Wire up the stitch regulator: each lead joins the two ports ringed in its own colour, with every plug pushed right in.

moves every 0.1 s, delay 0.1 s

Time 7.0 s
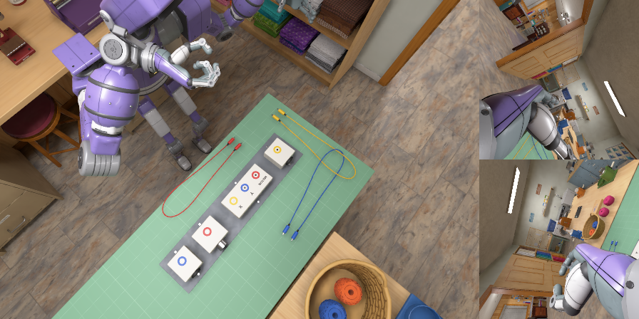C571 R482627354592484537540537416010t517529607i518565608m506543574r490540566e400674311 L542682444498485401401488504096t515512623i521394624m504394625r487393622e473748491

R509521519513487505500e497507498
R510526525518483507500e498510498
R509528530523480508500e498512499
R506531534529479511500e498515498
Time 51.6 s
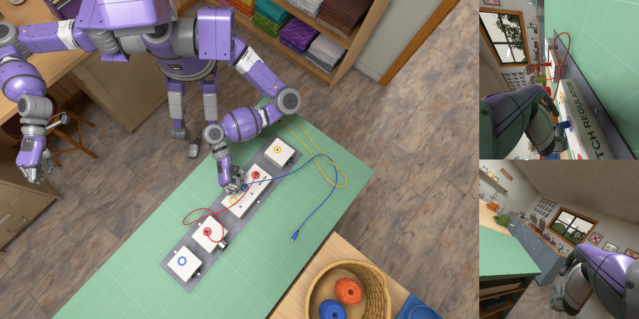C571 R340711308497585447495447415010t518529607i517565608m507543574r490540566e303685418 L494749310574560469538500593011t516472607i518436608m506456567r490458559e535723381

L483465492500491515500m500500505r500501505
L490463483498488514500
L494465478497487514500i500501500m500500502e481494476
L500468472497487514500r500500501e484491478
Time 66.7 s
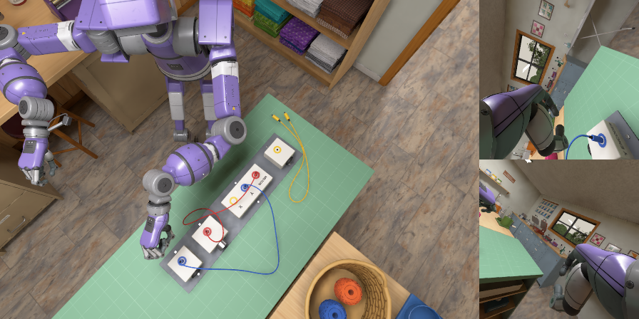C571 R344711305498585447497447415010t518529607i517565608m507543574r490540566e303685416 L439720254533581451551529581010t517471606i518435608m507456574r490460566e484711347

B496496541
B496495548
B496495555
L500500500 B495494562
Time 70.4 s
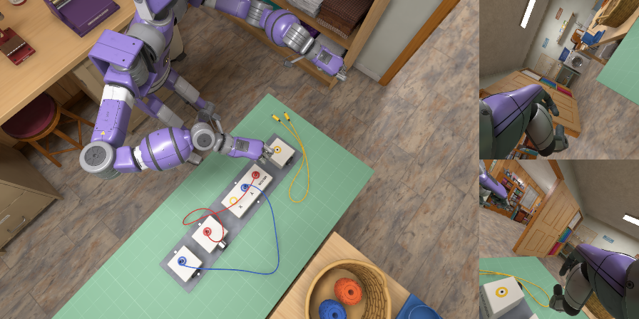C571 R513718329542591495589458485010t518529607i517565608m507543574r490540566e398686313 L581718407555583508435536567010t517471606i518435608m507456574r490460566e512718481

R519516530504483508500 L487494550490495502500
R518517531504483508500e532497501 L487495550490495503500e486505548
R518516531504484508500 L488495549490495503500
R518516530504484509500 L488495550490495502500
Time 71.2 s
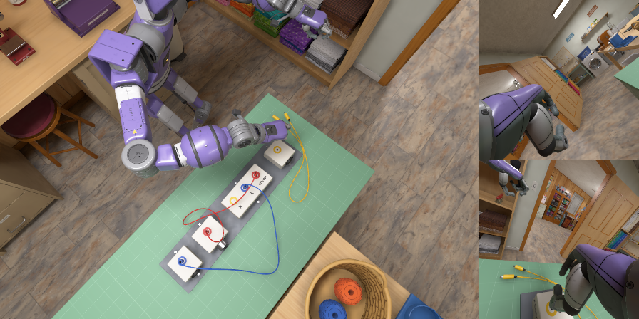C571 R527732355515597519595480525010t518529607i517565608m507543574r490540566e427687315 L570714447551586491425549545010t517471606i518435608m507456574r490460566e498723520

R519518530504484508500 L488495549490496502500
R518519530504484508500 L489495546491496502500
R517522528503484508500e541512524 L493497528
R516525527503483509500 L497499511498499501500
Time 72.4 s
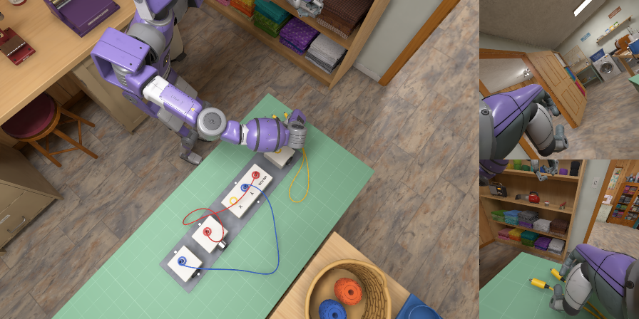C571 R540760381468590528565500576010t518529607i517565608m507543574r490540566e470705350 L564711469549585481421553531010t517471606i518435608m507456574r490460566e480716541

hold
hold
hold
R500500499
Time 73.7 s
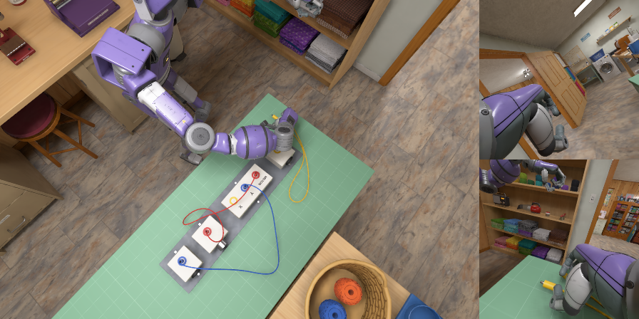C571 R534763386479589539565483574010t518529607i517565608m507543574r490540566e459711339 L564711469549585481421553531010t517471606i518435608m507456574r490460566e480716541

R500511500499500501500
R500510499496500504500
R499506499492498507500
R498504497489497509500
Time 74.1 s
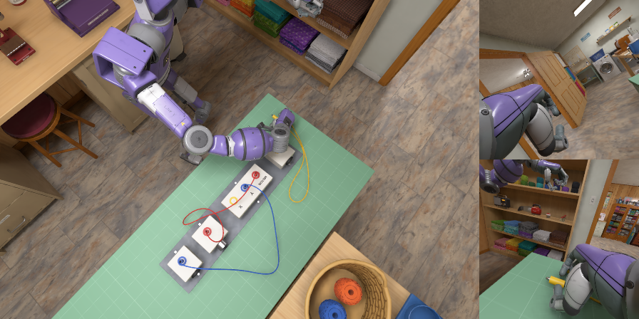C571 R532767387478589539565483574010t518529607i517565608m507543574r490540566e459713340 L564711469549585481421553531010t517471606i518435608m507456574r490460566e480716541

R497503496491496508500
R497503496494496505500
R499503498497497502500
R501502501
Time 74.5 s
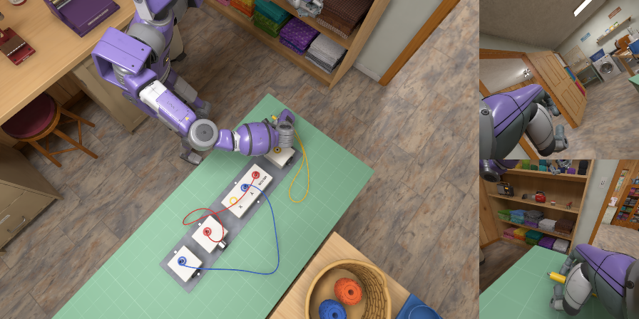C571 R531769385467591527562499579010t518529607i517565608m507543574r490540566e463710343 L564711469549585481421553531010t517471606i518435608m507456574r490460566e480716541

hold
R501502501t499500500
hold
Ri500501500
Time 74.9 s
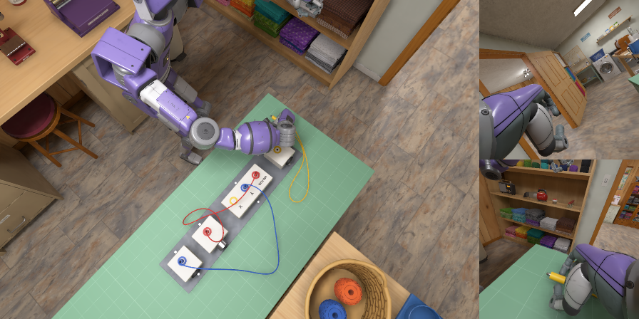C571 R531769385467591526561500579010t518529607i518564608m507543574r490540566e464709344 L564711469549585481421553531010t517471606i518435608m507456574r490460566e480716541

Rt499502500i500498500
Rt499505500i500495500
hold
Ri501495500
Rt500502500i501495500
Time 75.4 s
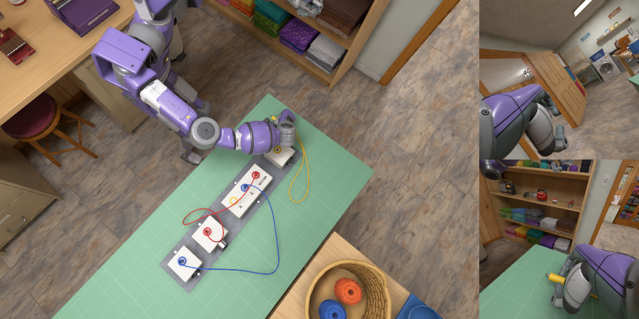C571 R531769385467591526561500579004t518533606i518560608m507543574r490540566e464709344 L564711469549585481421553531010t517471606i518435608m507456574r490460566e480716541

Rt500498500i500499500
Rt500502498i500497498m500500499r500500499
Rt500506497i501494496m500500497r500500497
R499501500t501508496i502493496
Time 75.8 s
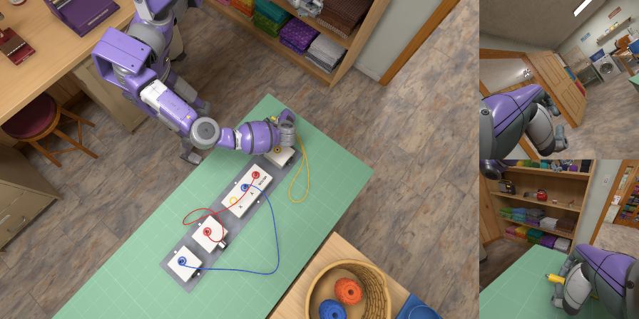C571 R532769385467591526561500579003t518532606i518558607m507543573r490540565e464709344 L564711469549585481421553531010t517471606i518435608m507456574r490460566e480716541

R500494500m500500497r500500497
R500485500499500500500t500507497i501492497m500500497r500500497
R500476497495501496500t500504499i500495498m500500497
R499472494490502491500t500502500i500496499m500500497r500500497e487474475
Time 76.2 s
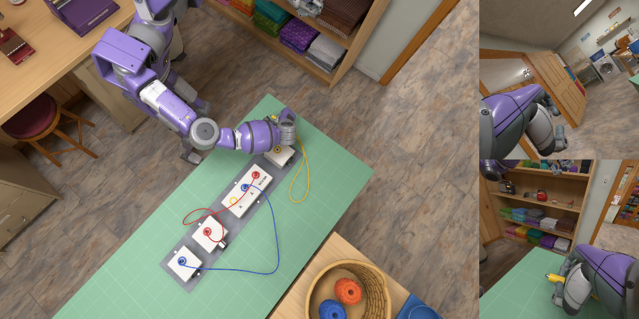C571 R531765385467591525561500579001t518534605i519558607m507543569r490540561e464708343 L564711469549585481421553531010t517471606i518435608m507456574r490460566e480716541

R499470492487503488500m500500497r500501497
R498470491486504487500t501503499i501495498m500500497
R499471490486504487500t501505497i501494497m500500497r500501498
R499472488486504487500m500501498r500501498
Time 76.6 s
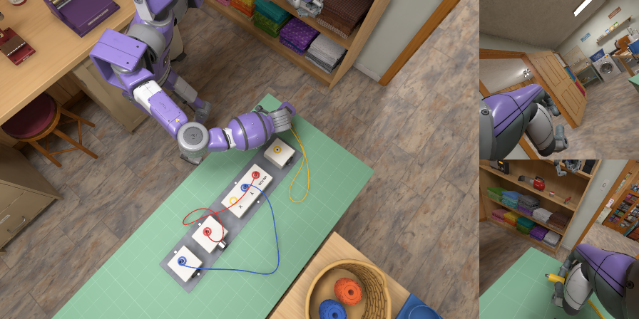C571 R532753381485599508565504576002t518534606i519558608m507543565r490541558e458697333 L564711469549585481421553531010t517471606i518435608m507456574r490460566e481716541

R499473487486503488500t500507496i501493496m500501498
R498472485485503487500i501492495r500501499
R498475483486503488500t501508496i502491495m500501499r500501499
R498476481486504487500t501507497i502492496
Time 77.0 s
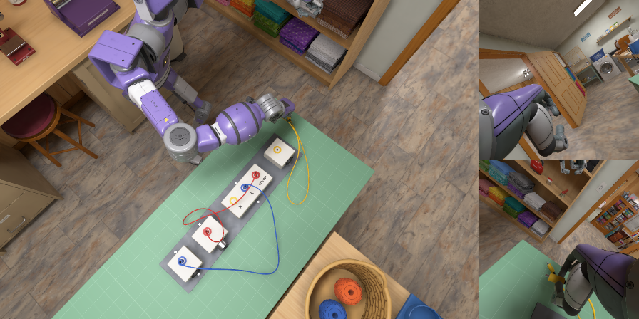C571 R532742375503599488570507571002t518534606i518557608m507544563r490542556e452687327 L564711469549585481421553531010t517471606i518435608m507456574r490460566e481716541

R498480479486504488500t501508496e484483491
R498482477485504488500t501507497e484484492
R498483475485503487500t501508496i501491495
R498487474485503487500
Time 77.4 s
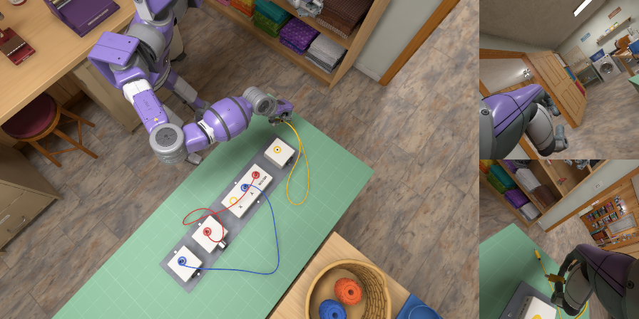C571 R532733365520592467575507566002t518534606i520557608m507545563r490543556e445680323 L564711469549585480421553531010t517471606i518435608m507456574r490460566e481716541

R498493472485504487500t501506498i500494497
R498497471485504487500t501504498i500495497r500501500
R498507474486503488500t501503499i500496498
R498516478485503488500i500496498
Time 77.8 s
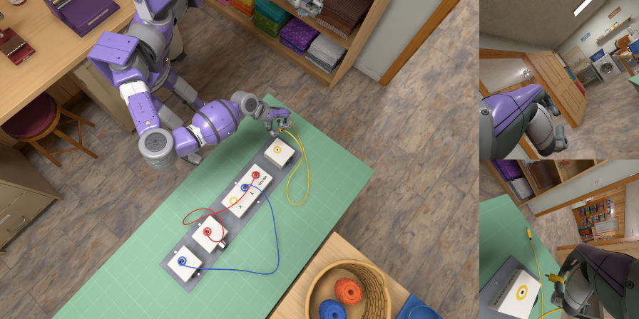C571 R532730352534579448579506561003t518534606i519558608m507545563r490543556e438680319 L564711469549585481421553531010t517471606i518435608m507456574r490460566e480716541

R498525484485504487500r500500501
R499528490485504487500m500500501
R500529496485503487500t500504498e505528503
R500528499485503487500t500505497i501495497e509528506
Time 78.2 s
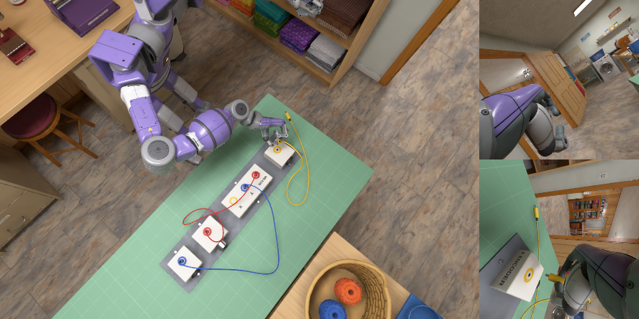C571 R531740346543560432583503555003t519534606i518558608m507545563r490543556e435689318 L564711469549585481421553531010t517471606i518435608m507456574r490460566e480716541

R500520500490502490500t500504498i501495498m500500499r500500499e506521505
R500508500495501495500t500503498i501496498
hold
hold
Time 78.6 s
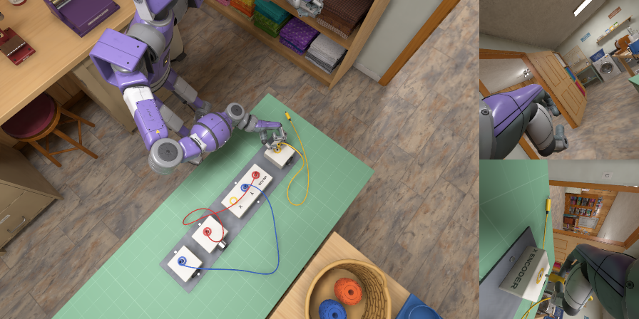C571 R531746346547546425585500553003t518534606i519558608m507545563r490543556e437697320 L564711469549585481421553531010t517471606i518435608m507456574r490460566e481716541

Rm500500501r500499501
hold
hold
hold
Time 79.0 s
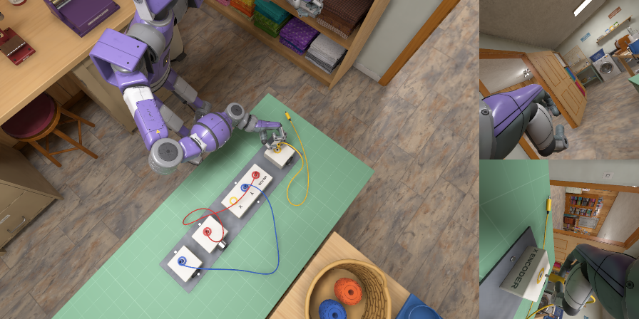C571 R531746346547546425585500553003t518534606i519558608m507545563r490543556e437697320 L564711469549585481421553531010t517471606i518435608m507456574r490460566e481716541

hold
hold
R501501499497500498500
R501502498494500497500
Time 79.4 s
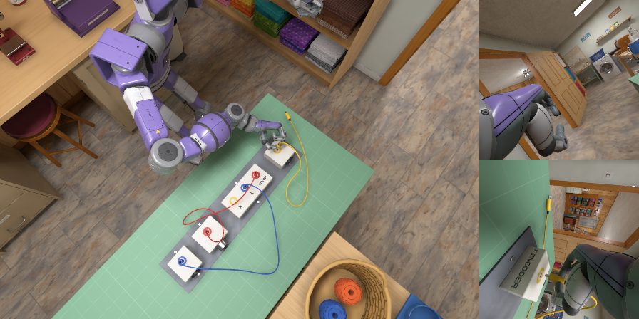C571 R531746346547546424585500553003t518534606i519558608m507545563r490542557e437697320 L564711469549585481421553531010t517471606i518435608m507456574r490460566e481716541

R500504499
R500503499498500499500
R500504500
R500504500
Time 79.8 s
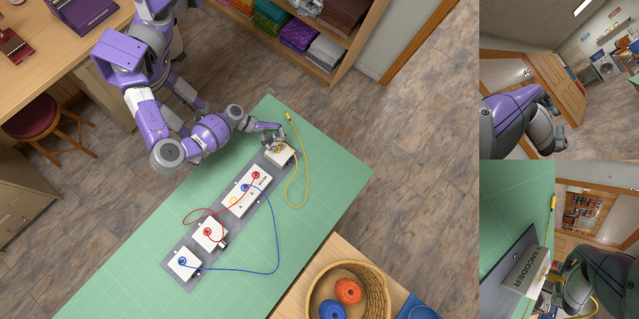C571 R532747345548540422585501553003t518534606i519558608m507545563r490542557e438699320 L564711469549585481421553531010t517471606i518435608m507456574r490460566e481716541

R500504501
R500503500
R500503500
R500503500
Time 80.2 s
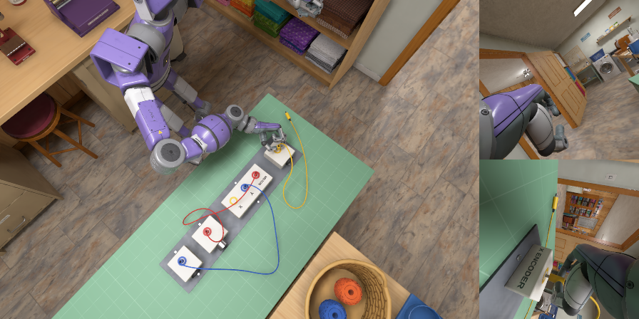C571 R532748345548540422585501553003t518534606i519558608m507545563r490542557e438700321 L564711469549585481421553531010t517471606i518435608m507456574r490460566e481716541

hold
hold
Rt501504498i501495497
Rt501505498i501494497
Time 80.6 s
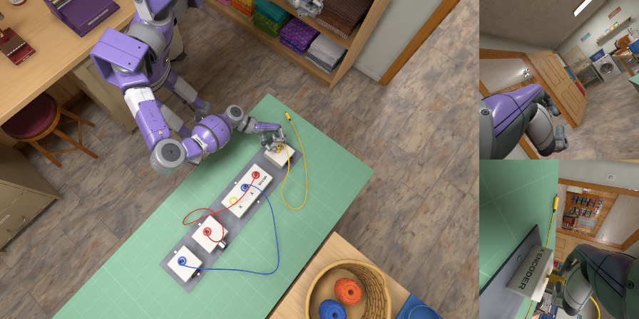C571 R532749345548540422585500553003t518534606i519558608m507545563r490542557e438700321 L564711469549585481421553531010t517471606i518435608m507456574r490460566e481716541

Rt501506497i501493496r500501499
R500503499502500498500t502511494i502488493r500500501
R500505499504500494500t503518489i504482488
R500507499505500491500t504521487i505480486r500500501
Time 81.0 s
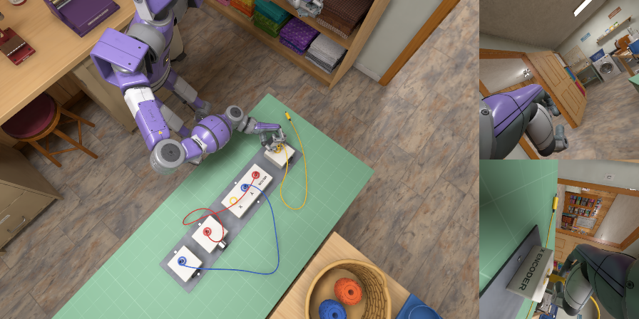C571 R532749345549540423585498553002t518534605i519557607m507545563r490543557e438700321 L564711469549585481421553531010t517471606i518435608m507456574r490460566e481716541

R500509499506500490500t504522487i505479486r500500499
R500510500505500492500
R500511500503500496500m500500499
R500511500
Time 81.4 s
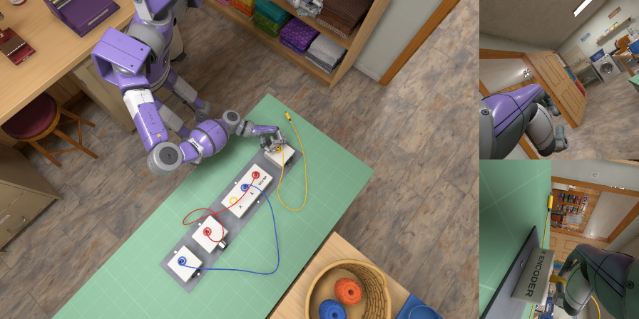C571 R532751345554539425584484552001t516534606i519556607m507545563r490543556e435705321 L564711469549585481421553531010t517471606i518435608m507456574r490460566e480716541

R500513500
Rt506522486
hold
hold
hold
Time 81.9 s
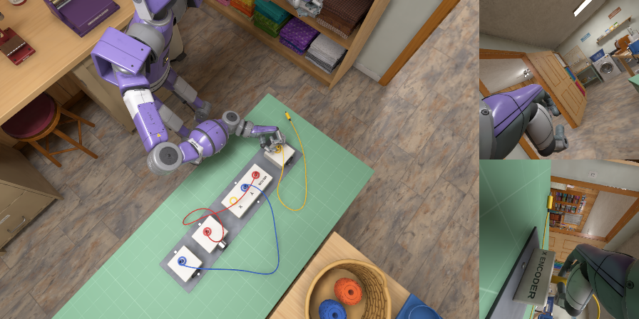C571 R532752345554539426584483552001t514535605i519557607m507545562r490543556e435706321 L564711469549585481421553531010t517471606i518435608m507456574r490460566e480716541

R501507500500500503500t506520488i504480487r500501499
R501502500499500506500t506516491i504484490e505492500
R501500500498500508500t505511494i502488493m500500499
R501499500498500509500t504507497i502492496
R500499500498500510500t502505497i500494497
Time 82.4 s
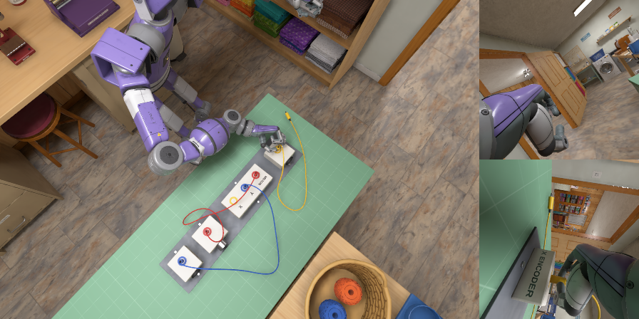C571 R532751345552542425585488552001t515535606i520557608m507545562r490544555e436703321 L564711469549585481421553531010t517471606i518435608m507456574r490460566e480716541

R499499500498499510500t501504498i496494496
R500498500t501502499i498496498m500500501r500500501
R501498500499500502500t501501499i500496498m500499503r500499502
Rm500499504r500498503
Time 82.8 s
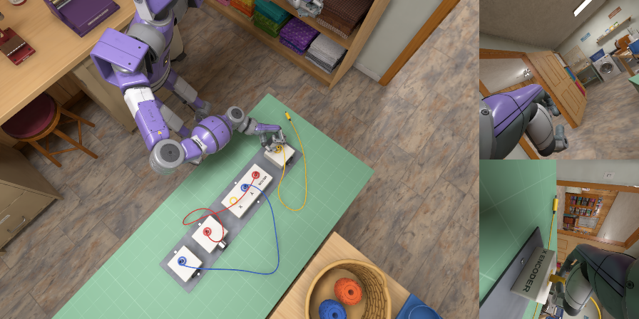C571 R532751345547546425585500553002t517534606i518558608m507545562r490544555e438700320 L564711469549585481421553531010t517471606i518435608m507456574r490460566e481716541

Rt500501499i501497498m500499504r500498504
R500499500m500500504
Ri500498499
Rt500501500i500499500m500500499r500500499
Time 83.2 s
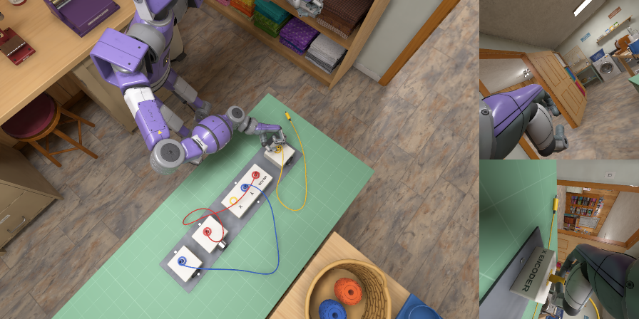C571 R532751345547545424585500553003t517533607i519558608m507544567r490541559e438700321 L564711469549585481421553531010t517471606i518435608m507456574r490460566e481716541

Rt500499500i499500500
R500500501501500501500i500501500m500500498
R499500501502500502500t500498500i500502500m500500499
R497500504505500503500t500497500i500502500
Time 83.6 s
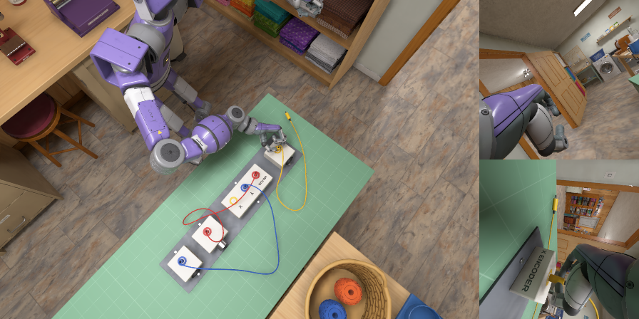C571 R532751345547546424585500553004t518532607i518559609m507544566r490541559e438700321 L564711469549585481421553531010t517471606i518435608m507456574r490460566e480716541

R495498509508500505500t500495500i500505499
R490492518512500507500t500498499i499505499m500499504r500499503
R484483526515500509500m500500506r500499505
R486472522517501510500m499500506r500499506e497475496
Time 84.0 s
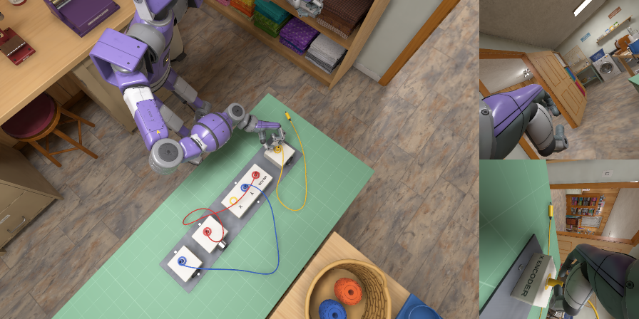C571 R529750349543556430585500553011t518528607i518563608m507544566r490541559e437697320 L564711469549585481421553531010t517471606i518435608m507456574r490460566e480716541

R493464513517502510500t500501500m499500505e497470496
R500459508518502509500r500500503e498470498
R504459508519502509500m500500502e500473500
R510462512518503509500
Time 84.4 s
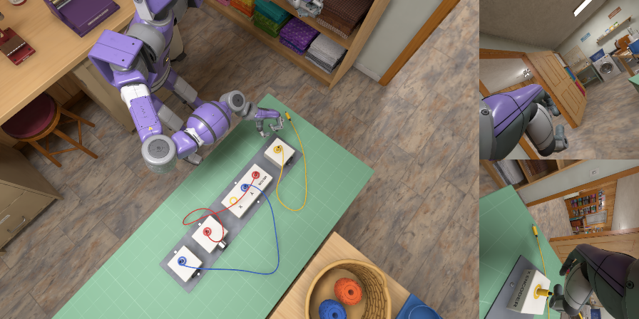C571 R525737357533577445586499551010t518529606i517565608m506543573r490540565e436686318 L564711469549585481421553531010t517471606i518435608m507456574r490460566e480716541

R517467517518503509500
R525478521519502509500
R530490524519502509500m500500501
R533502524518502509500
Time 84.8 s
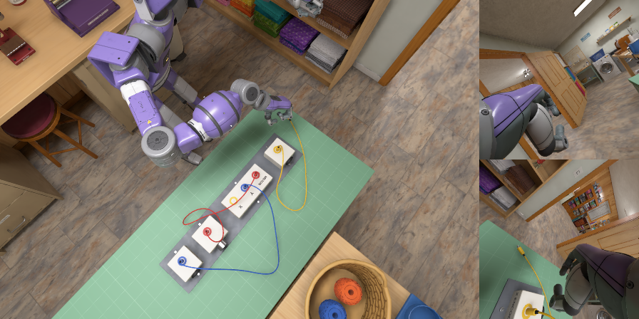C571 R531724364521592466588498548010t518529606i517565608m506543574r490540566e442679321 L564711469549585481421553531010t517471606i518435608m507456574r490460566e481716541

R533512522518502509500
R529522519518502508500
R524531516518503508500e523519517
R518537511518503508500
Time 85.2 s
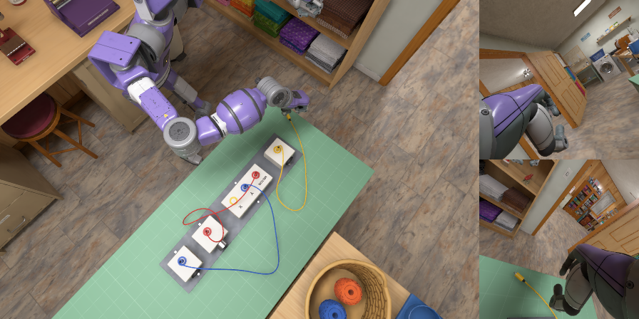C571 R544728374507599491589498545010t518529606i517565608m506543574r490540566e455683330 L564711469549585481421553531010t517471606i518435608m507456574r490460566e481716541

R513540507518502508500
R507543504518502508500
R503543501517503508500
R501544500517503508500
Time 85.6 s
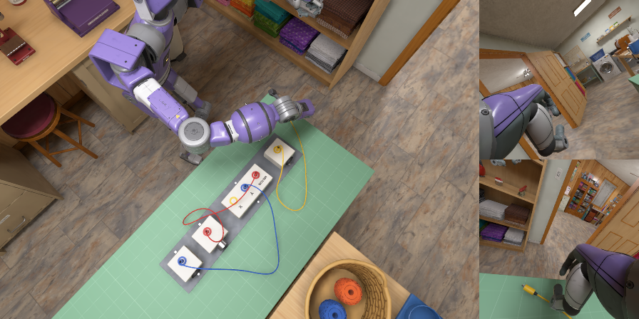C571 R549744379494598517591498541010t518529606i517565608m506543574r490540566e461694335 L564711469549585481421553531010t517471606i518435608m507456574r490460566e481716541

R500543500517502508500
R499530499512501506500
R500513500
R500501500501501500500
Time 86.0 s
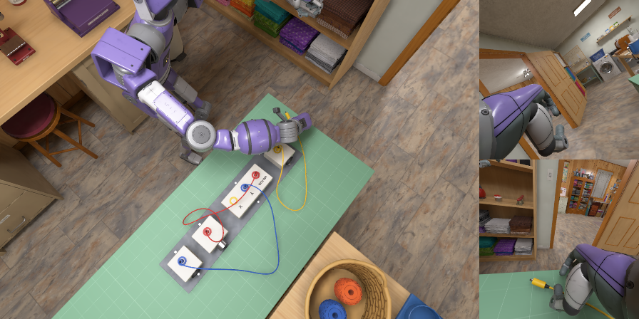C571 R549760380484591538592500538010t518529606i517565608m506543574r490540566e462708341 L564711469549585481421553531010t517471606i518435608m507456574r490460566e480716541

hold
R500500499500500500500
hold
hold
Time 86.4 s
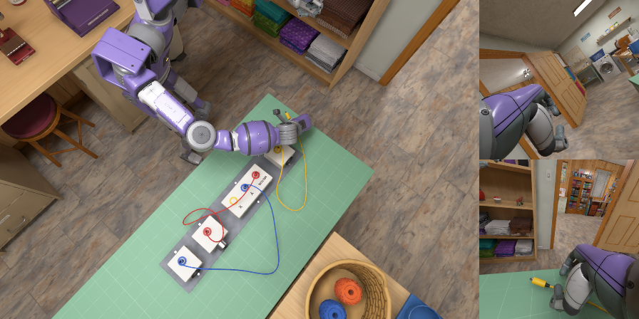C571 R549760380484591539593500537010t518529606i517565608m506543574r490540566e462708341 L564711469549585481421553531010t517471606i518435608m507456574r490460566e480716541

R493503518e497498495
R487507533
R489513527
R496517510
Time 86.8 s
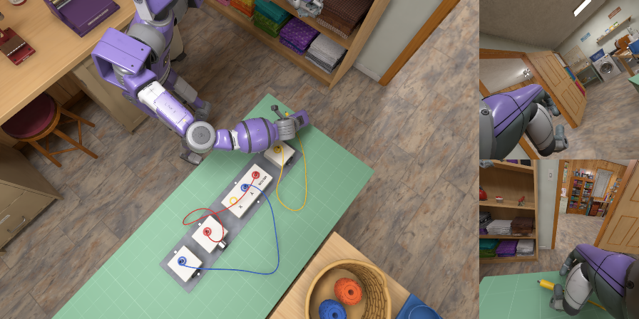C571 R546762386484591539593500538010t518529606i517565608m506543574r490540566e461708340 L564711469549585481421553531010t517471606i518435608m507456574r490460566e481716541

R500517501
R500512500
R500507500
R500505500
